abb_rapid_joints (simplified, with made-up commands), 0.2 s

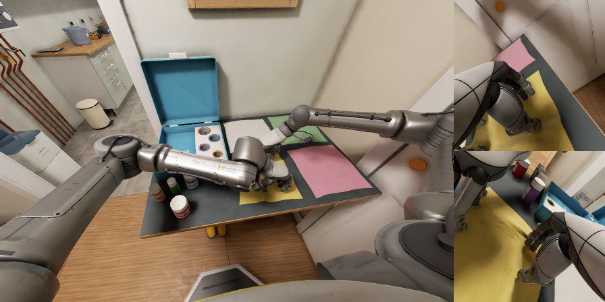R joints 55 78 -63 117 114 -51 -50, 530 -264 29, 0 5 -100, 3 100 5, 47, tips 13 20 134, 24 83 136, 6 83 136, -11 83 131. L joints 75 13 -82 114 53 -53 30, 385 -249 32, 0 -4 -100, 3 100 -4, 45, tips 14 -20 134, 25 -82 136, 6 -80 135, -11 -81 131. Torso joints 686. Base. Head -12 46. Camera 135 -19 536, 68 -14 -72, -20 -98 0
T_ROB_R: MoveAbsJ [54.8,77.7,-62.7,117.0,113.7,-50.8,-49.9], v10, fine, tool0;
T_ROB_R: g_MoveTo 47.0;
T_ROB_R: Set_thumb [13.5,19.5,134.1];
T_ROB_R: Set_index [24.4,82.8,135.8];
T_ROB_R: Set_middle [6.5,82.6,135.6];
T_ROB_R: Set_ring [-11.2,83.0,131.3];
T_ROB_L: MoveAbsJ [74.8,13.2,-82.4,114.4,53.1,-52.9,29.9], v10, fine, tool0;
T_ROB_L: g_MoveTo 45.0;
T_ROB_L: Set_thumb [13.5,-19.7,133.9];
T_ROB_L: Set_index [25.4,-81.5,136.0];
T_ROB_L: Set_middle [6.4,-80.3,135.3];
T_ROB_L: Set_ring [-11.1,-80.9,131.3];
Set_torso [686.4];
Set_base [0.0,0.0,0.0];
Set_head [-11.6,45.8];

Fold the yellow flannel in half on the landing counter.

T_ROB_R: MoveAbsJ [55.0,77.7,-62.6,117.0,113.8,-50.9,-49.8], v10, fine, tool0;
T_ROB_R: g_MoveTo 48.8;
T_ROB_R: Set_thumb [12.8,18.4,134.1];
T_ROB_R: Set_index [24.4,83.4,135.9];
T_ROB_R: Set_middle [6.4,83.5,135.8];
T_ROB_R: Set_ring [-11.2,84.0,131.2];
T_ROB_L: MoveAbsJ [74.7,13.3,-82.4,114.5,53.1,-52.8,29.8], v10, fine, tool0;
T_ROB_L: g_MoveTo 44.3;
T_ROB_L: Set_thumb [13.2,-19.9,133.9];
T_ROB_L: Set_index [24.4,-80.6,135.0];
T_ROB_L: Set_middle [6.4,-80.9,135.3];
T_ROB_L: Set_ring [-11.1,-81.0,131.2];
